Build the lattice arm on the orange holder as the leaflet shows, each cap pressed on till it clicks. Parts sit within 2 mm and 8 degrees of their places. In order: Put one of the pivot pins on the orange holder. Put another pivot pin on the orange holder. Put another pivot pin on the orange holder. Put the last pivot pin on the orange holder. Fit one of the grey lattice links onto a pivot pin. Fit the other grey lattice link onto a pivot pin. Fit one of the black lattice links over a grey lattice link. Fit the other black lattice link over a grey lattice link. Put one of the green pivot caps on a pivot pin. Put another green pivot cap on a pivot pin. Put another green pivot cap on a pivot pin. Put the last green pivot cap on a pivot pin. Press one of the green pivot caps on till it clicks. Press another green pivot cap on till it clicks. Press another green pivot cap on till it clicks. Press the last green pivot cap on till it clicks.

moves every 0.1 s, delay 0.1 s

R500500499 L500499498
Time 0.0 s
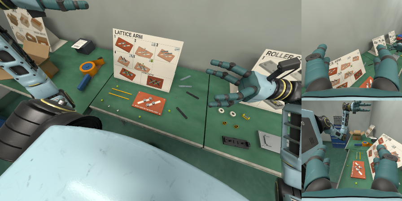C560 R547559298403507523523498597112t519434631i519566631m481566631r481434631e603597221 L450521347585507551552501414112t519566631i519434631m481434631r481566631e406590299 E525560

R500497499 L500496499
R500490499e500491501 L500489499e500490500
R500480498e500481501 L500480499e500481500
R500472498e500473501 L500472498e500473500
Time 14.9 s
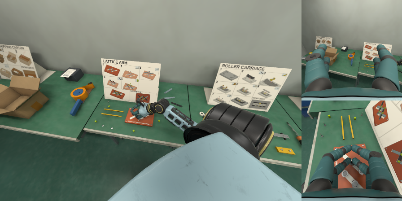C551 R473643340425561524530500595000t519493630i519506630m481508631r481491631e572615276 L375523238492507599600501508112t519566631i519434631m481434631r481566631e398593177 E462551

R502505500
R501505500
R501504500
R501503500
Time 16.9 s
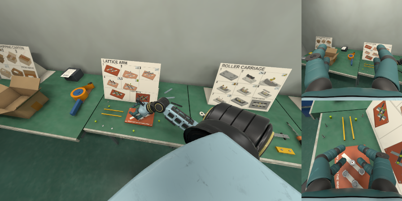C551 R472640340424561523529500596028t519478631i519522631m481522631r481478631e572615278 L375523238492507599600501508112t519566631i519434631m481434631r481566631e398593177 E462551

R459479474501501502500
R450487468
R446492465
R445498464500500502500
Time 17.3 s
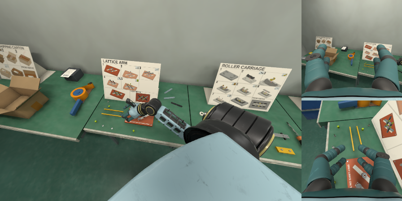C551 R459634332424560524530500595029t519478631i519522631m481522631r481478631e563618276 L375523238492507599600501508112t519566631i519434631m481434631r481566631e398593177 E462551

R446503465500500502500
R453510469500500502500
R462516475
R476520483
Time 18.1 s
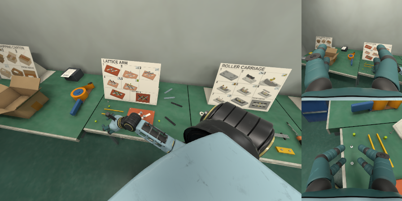C551 R436642318423558525530500595029t519477631i519522631m481522631r481478631e545621268 L375523238492507599600501508112t519566631i519434631m481434631r481566631e398593177 E462551

R502502500
hold
hold
hold
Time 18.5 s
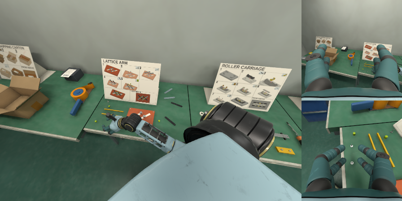C551 R436643318423558525530500595029t519477631i519522631m481522631r481478631e545621268 L375523238492507599600501508112t519566631i519434631m481434631r481566631e398593177 E462551

R500506501t500505500i500494500m500495500r500505500
R500512501
R500518501t500505500i500495500r500505500
R501520501t500503499i500495499m500496499r500504499
R501516500t500506498i500490497m500491497r500509497
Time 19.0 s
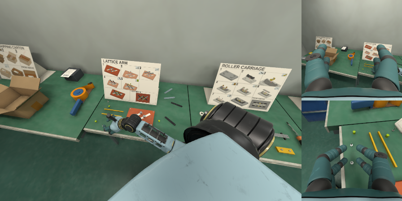C551 R436646318423558525530500595019t519482631i519518631m481518631r481482631e545621268 L375523238492507599600501508112t519566631i519434631m481434631r481566631e398593177 E462551

Rt500501500i500500499m500499500r500501500
Rt500499501i500502501
R501501500i500505501
hold
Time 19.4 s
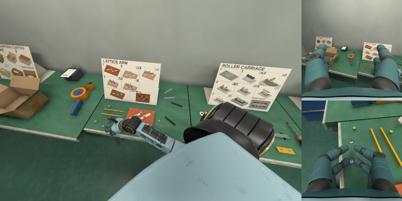C551 R436650318423558525530500595013t519485631i519514630m481515630r481486630e546621268 L375523238492507599600501508112t519566631i519434631m481434631r481566631e398593177 E462551

hold
hold
Rt500506500i500496500m500496500r500504500
hold
Ri500496500m500496500r500505500
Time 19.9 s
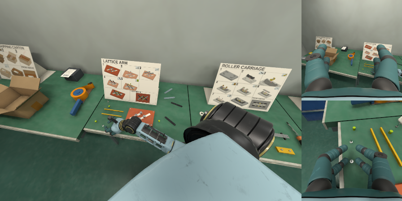C551 R436650319423558525530500595016t519484631i519516631m481516631r481484631e546621268 L375523238492507599600501508112t519566631i519434631m481434631r481566631e398593177 E462551

Rt500506499i500496500m500496500r500505500
Rt500506499i500496500m500496500r500504500
Rt500505500i500496500m500496500r500505500
Rt500504500i500496500m500496500r500505500
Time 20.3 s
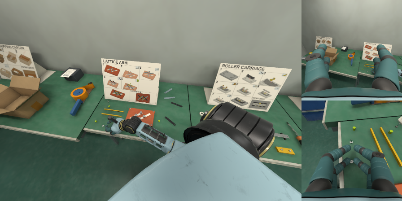C551 R436650319423558525530500595004t519492631i519512631m481511631r481490631e546621268 L375523238492507599600501508112t519566631i519434631m481434631r481566631e398593177 E462551

Ri500496500m500496500r500505500
R502499500i500495500m500501500r500499500
R508497502t500501500i500497500m500499500r500502500
R515494504t500503498i500495497m500494497r500506497
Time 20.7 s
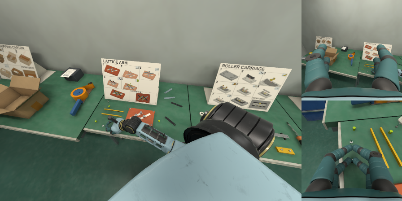C551 R436650319423558525530500595000t519495631i519508632m481510632r481492632e546621268 L375523238492507599600501508112t519566631i519434631m481434631r481566631e398593177 E462551

R526489507i500496497
R536485510t500504498i500495497r500507497e531496508
R547481515m500494498
R555480519
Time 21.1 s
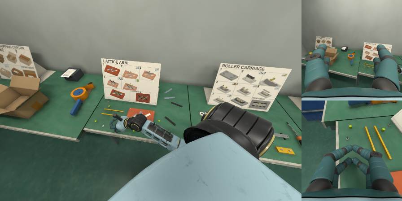C551 R444647321423558525530500595000t519495630i519508631m481509631r481493631e552621269 L375523238492507599600501508112t519566631i519434631m481434631r481566631e398593177 E462551

R559479524
R560479529
R559482535
R556486540t500503499i500496498
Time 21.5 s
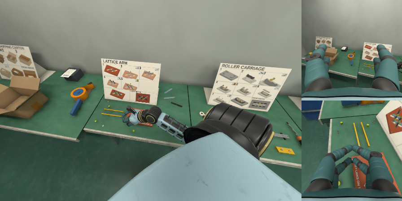C551 R463640329423558525530500595000t519495631i519508631m481509631r481493631e568617273 L375523238492507599600501508112t519566631i519434631m481434631r481566631e398593177 E462551

R549494541
R540500539
R527509530t500502499
R517514520
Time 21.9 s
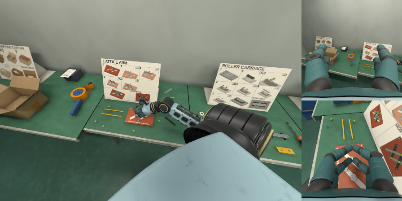C551 R478638341422558524530500595000t519496631i519508631m481509631r481493631e581609280 L375523238492507599600501508112t519566631i519434631m481434631r481566631e398593177 E462551

R509513510
R504509504
hold
R501502499
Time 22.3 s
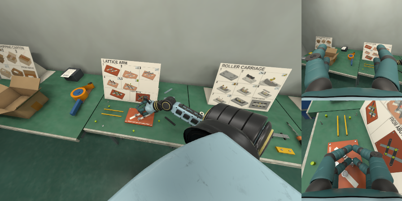C551 R481642345422558524530500595000t519495631i519508630m481509631r481493631e583607283 L375523238492507599600501508112t519566631i519434631m481434631r481566631e398593177 E462551

Ri500496499
hold
R501500500
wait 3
R501501499t500502499
R501502498
R501504498i500497498
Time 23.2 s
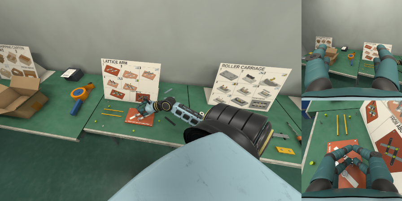C551 R481643345423558525530500595000t519495631i519508631m481509631r481493631e583607282 L375523238492507599600501508112t519566631i519434631m481434631r481566631e398593177 E462551

R501505499
hold
R501503500
hold
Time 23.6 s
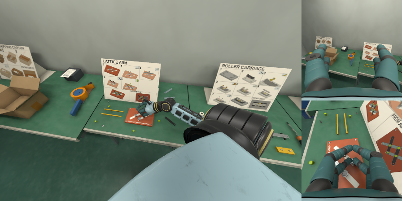C551 R481644345423558525530500595000t519495630i519508630m481509631r481493631e583608282 L375523238492507599600501508112t519566631i519434631m481434631r481566631e398593177 E462551

hold
hold
hold
hold
hold
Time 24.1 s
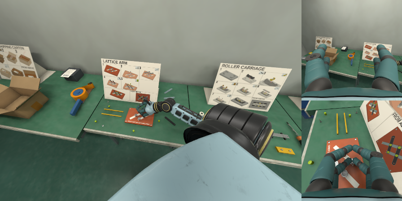C551 R481645345423558525530500595000t519495630i519508630m481509631r481493631e583608282 L375523238492507599600501508112t519566631i519434631m481434631r481566631e398593177 E462551

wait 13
R501500499499499500500
Rt500498500i500500499m500497499r500502499
R501499500500499500500t500489501i500508501m500505500r500493500
R501497500t500483501i500514501m500512500r500486500
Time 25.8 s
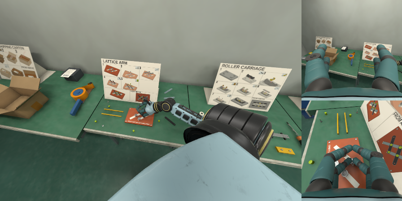C551 R481645345422559524529500596000t519494630i519509630m481509631r481493631e583607283 L375523238492507599600501508112t519566631i519434631m481434631r481566631e398593177 E462551

R500492500t500484501i500514501m500513500r500485500
R499486499500499500500t500490500r500489500
R492479496
R483475493500498501500
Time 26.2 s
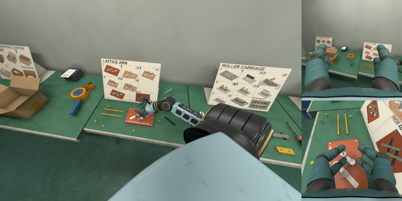C551 R481642345422559523529500596029t519477631i519522631m481521631r481479631e583607283 L375523238492507599600501508112t519566631i519434631m481434631r481566631e398593177 E462551

R468477487500498501500i500499500
R455481483500497501500t500501500i500499500
R445487479500497501500
R441490478500497501500
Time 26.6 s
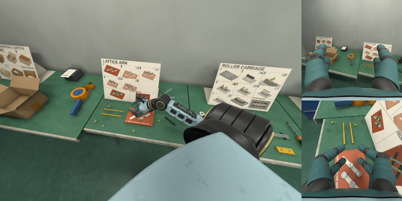C551 R470635341422558521526500596029t519477631i519523631m481523631r481477631e578610285 L375523238492507599600501508112t519566631i519434631m481434631r481566631e398593177 E462551

R439494476500497501500
R438496476500497501500
R438498475501496501500
R438500476
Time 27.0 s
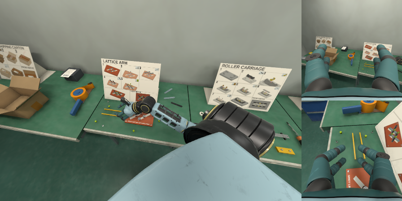C551 R450633334421558519523500597028t519478631i519522631m481523631r481477631e562617287 L375523238492507599600501508112t519566631i519434631m481434631r481566631e398593177 E462551

R439503476501497501500
R441506477500497501500
R449512479500497501500
R458516483500497501500
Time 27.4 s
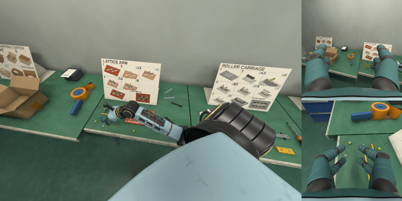C551 R430635327420557517520500598028t519478631i519522631m481523631r481477631e544620287 L375523238492507599600501508112t519566631i519434631m481434631r481566631e398593177 E462551

R473519488
R485520493
R495515497500499501500
R499510498
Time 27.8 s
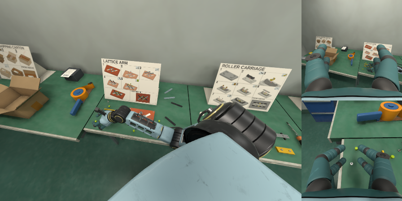C551 R420641323419557515518500598028t519478631i519522631m481523631r481477631e535619285 L375523238492507599600501508112t519566631i519434631m481434631r481566631e398593177 E462551

R501504499
hold
hold
hold
R501506501t500505500i500495500m500494500r500505500
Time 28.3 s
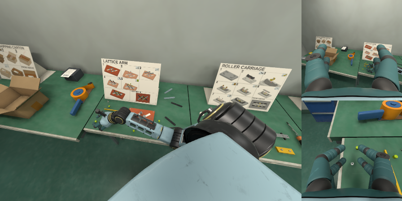C551 R420643323419556514517500598028t519478631i519522631m481523631r481477631e535619285 L375523238492507599600501508112t519566631i519434631m481434631r481566631e398593177 E462551

R501513501
R500519501t500502500i500498500m500497500r500503500
R501520500t500504499i500494498m500494498r500507498
R501515500t500501500i500498500m500499500r500502500
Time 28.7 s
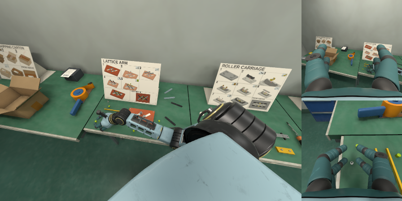C551 R420647323419556514517500598021t519482631i519519631m481518631r481481631e535619285 L375523238492507599600501508112t519566631i519434631m481434631r481566631e398593177 E462551

R502509500
hold
hold
hold
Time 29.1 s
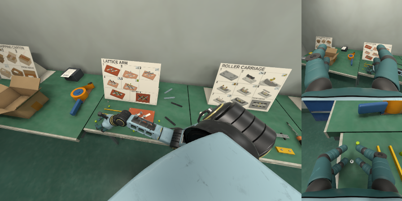C551 R420650323419556514517500599018t519483631i519517631m481517631r481483631e535620285 L375523238492507599600501508112t519566631i519434631m481434631r481566631e398593177 E462551

Rt500505500i500495500m500495500r500505500
hold
Rt500505500i500495500m500494500r500505500
Rt500506500i500495500m500494500r500505500
Rt500505500i500495500m500494500r500505500
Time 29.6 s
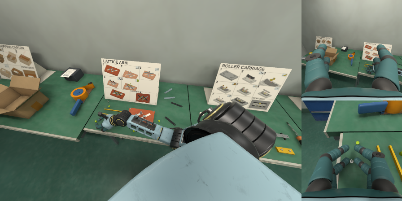C551 R420650323419556514517500598009t519487631i519513631m481513631r481487631e535620285 L375523238492507599600501508112t519566631i519434631m481434631r481566631e398593177 E462551

Rt500506500i500495500m500494500r500505500
R502499500t500505500i500495500m500495500r500505500
R507498501t500501499i500498499m500497499r500503499
R514496502t500504498i500494497m500492496r500508496
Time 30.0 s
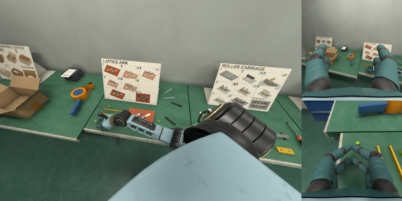C551 R420650323419556514517500598000t519493631i519508631m481508632r481491632e535620285 L375523238492507599600501508112t519566631i519434631m481434631r481566631e398593177 E462551

R525493504t500503498m500493496r500507496
R535490505t500506497i500491495m500489494r500511494e531500505
R545487507t500502499i500497499m500495498r500505498
R554484509i500497499m500495498
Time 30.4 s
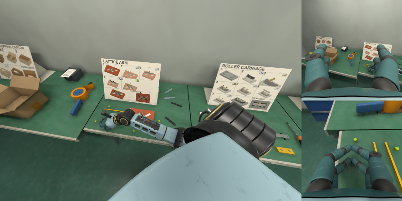C551 R426648324419556514517500598000t519494631i519506630m481507631r481492631e541620285 L375524238492507599600501508112t519566631i519434631m481434631r481566631e398593177 E462551

R560482511
R563482511
R564483511
R565484511
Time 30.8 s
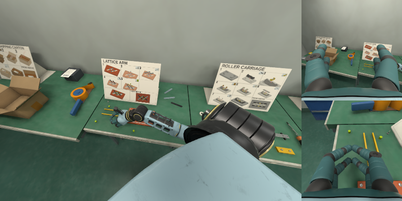C551 R444643327419556515518500598000t519494631i519507631m481508631r481491631e558618287 L375523238492507599600501508112t519566631i519434631m481434631r481566631e398593177 E462551

R565486511
R564488511
R557494510
R549501508
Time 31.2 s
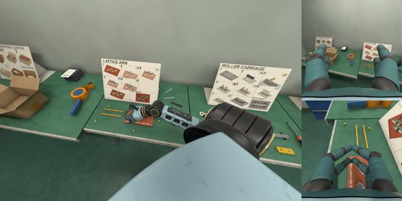C551 R465638331419556515518500598000t519494631i519507631m481508631r481491631e578609287 L375523238492507599600501508112t519566631i519434631m481434631r481566631e398593177 E462551

R534509506
R522514504
R510513502
R505509500
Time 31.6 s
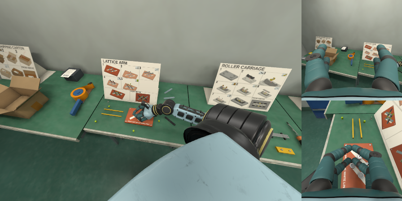C551 R478640333418556514517500599000t519494631i519507631m481508631r481491631e589601287 L375523238492507599600501508112t519566631i519434631m481434631r481566631e398593177 E462551

R502505500
Rt500501499i500497498
hold
R501500499
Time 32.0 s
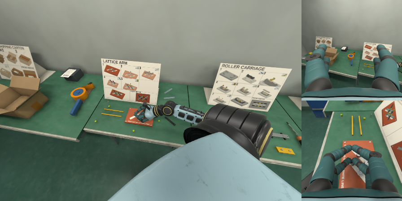C551 R479642333418556514517500599000t519494631i519507630m481508631r481491631e590600287 L375523238492507599600501508112t519566631i519434631m481434631r481566631e398593177 E462551

Rt500502499i500497499
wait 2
R501501500
R502503500
R502504499
R502505499
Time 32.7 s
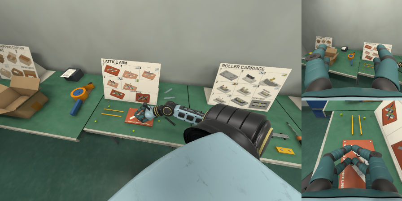C551 R479643333418556514517500598000t519493630i519507630m481508631r481491631e590600287 L375523238492507599600501508112t519566631i519434631m481434631r481566631e398593177 E462551

R501504499
R501503500
hold
hold
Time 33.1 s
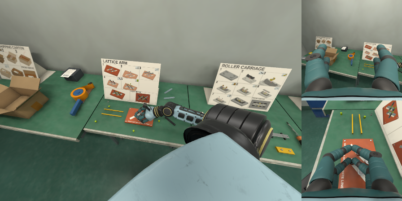C551 R480644333419556514517500599000t519493630i519507630m481508631r481491631e590600287 L375523238492507599600501508112t519566631i519434631m481434631r481566631e398593177 E462551

hold
Rm500495498r500505498
R500500499500499500500t500498500i500502500m500500499r500500499
R500499499t500490501i500510501m500508500r500492500
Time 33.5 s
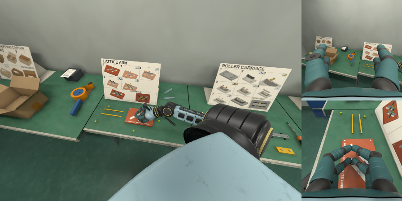C551 R480645333419556514517500599000t519493630i519507630m481508631r481491631e590600287 L375523238492507599600501508112t519566631i519434631m481434631r481566631e398593177 E462551

R501497499t500485501i500515501m500514500r500487500
R500491500t500486501i500514501m500514500r500487500
R498485502500502500500t500492500i500509500r500491500
R488481508500506500500
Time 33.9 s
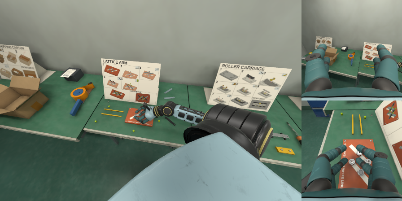C551 R479643333418556514516500599025t519479631i519520631m481520631r481480631e590600287 L375523238492507599600501508112t519566631i519434631m481434631r481566631e398593177 E462551

R477479516500511500500
R463482526500517501500
R452484533500521501500
R445488538501523501500
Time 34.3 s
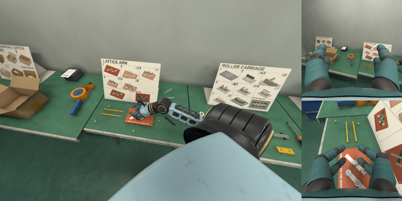C551 R471637339421556524529500596029t519478631i519522631m481523631r481477631e583606286 L375523238492507599600501508112t519566631i519434631m481434631r481566631e398593177 E462551

R441489539501524501500
R439491539501525501500
R438493538501525501500
R438495537501525501500
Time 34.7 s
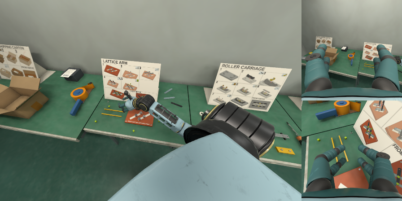C551 R453634353429555544553501585029t519478631i519522631m481523631r481477631e556619285 L375523238492507599600501508112t519566631i519434631m481434631r481566631e398593177 E462551

R437496536501525501500e409493498
R437499534501525501500e412482503
R437502531502524500500e420472513
R443509526502522500500e432467518
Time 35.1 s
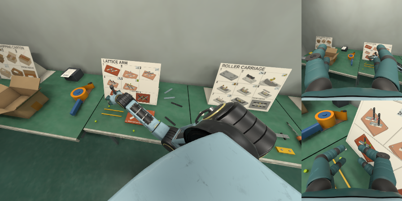C551 R433634366444555562575501566029t519478631i519522631m481523631r481477631e526618285 L375523238492507599600501508112t519566631i519434631m481434631r481566631e398593177 E462551

R452515520502519500500e445464523
R468520513502515501500e461471519
R483521507501510501500e475478512
R494517502e487488506
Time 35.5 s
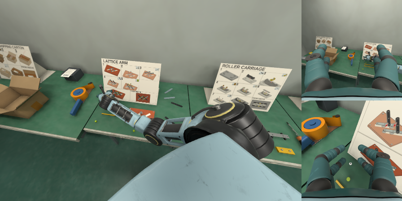C551 R418639374458553574587500549029t519478631i519522631m481523631r481477631e507607292 L375523238492507599600501508112t519566631i519434631m481434631r481566631e399593177 E462551

R500511500500502500500
R501505499500501500500
hold
hold
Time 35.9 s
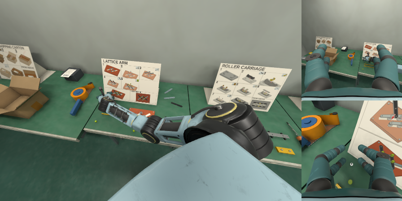C551 R417643374461553575589500546029t519478631i519522631m481523631r481477631e504604293 L375523238492507599600501508112t519566631i519434631m481434631r481566631e398593177 E462551

hold
hold
R501506500t500505500i500495500m500495500r500505500
R501512500
R501518500t500505500i500495500m500495500r500505500
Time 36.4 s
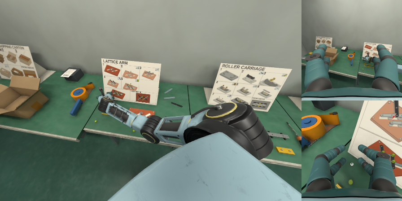C551 R417643374461553575589500546028t519478631i519522631m481523631r481478631e504604293 L375523238492507599600501508112t519566631i519434631m481434631r481566631e398593177 E462551

R501519500t500502499i500497499m500497499r500503499
R501516500t500506498i500492497m500491497r500509497
Rt500502499i500497499m500497499r500503499
Rt500504499i500493498m500493498r500507498
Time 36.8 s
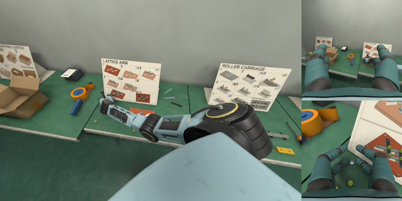C551 R417649374461553575589500546017t519484630i519516630m481517630r481483630e502603294 L375524238492507599600501508112t519566631i519434631m481434631r481566631e398593177 E462551

Rt500497502i500503502m500503502r500497502
R502500499
Rt500497501
hold
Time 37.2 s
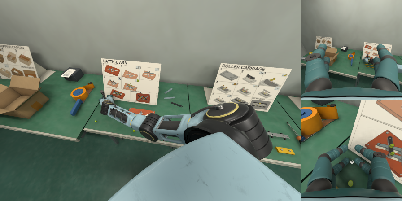C551 R416650374461553575589500546016t519484631i519515631m481515631r481485631e502602295 L375523238492507599600501508112t519566631i519434631m481434631r481566631e398593177 E462551

Ri500501500m500501500r500499500
Rt500505500i500495500m500495500r500505500
R502499500
Ri500495500m500495500r500505500
Rt500505500i500495500m500495500r500505500
Rt500505500i500495500m500495500r500505500
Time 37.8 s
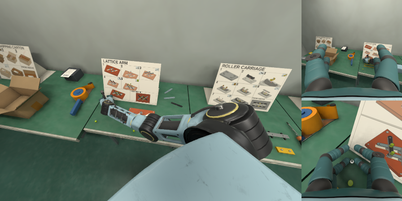C551 R417650374461553575589500546009t519488631i519512631m481512631r481488631e502603295 L375523238492507599600501508112t519566631i519434631m481434631r481566631e398593177 E462551

Rt500505500i500495500m500495500r500505500
Rt500505500i500495500m500495500r500506500
Rt500502499i500497498m500496498r500504498
R505498498500499500500t500504497i500493496m500491495r500509495
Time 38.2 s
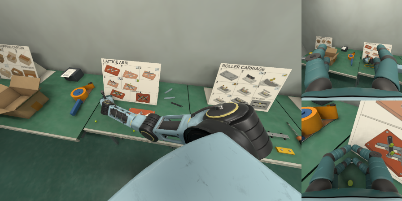C551 R417650374461553575589500546000t519493631i519507631m481509632r481491632e502603295 L375523238492507599600501508112t519566631i519434631m481434631r481566631e398593177 E462551

R510496494500498500500m500492495r500508495
R519492488500496500500t500501499i500497498m500495497r500505497
R529488481500494500500m500496498r500504498
R539485475500492500500e549535476
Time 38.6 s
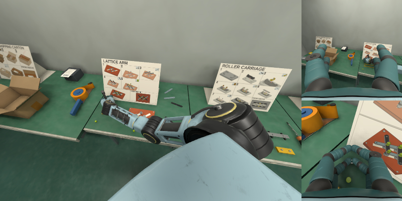C551 R419649372459553574588500548000t519493630i519506630m481508631r481492631e506606292 L375524238492507599600501508112t519566631i519434631m481434631r481566631e399593177 E462551

R548482470501490500500i500497499e560534477
R555481467501488500500e569529479
R559481465501487500500e574522482
R563483465500487500500e578514486
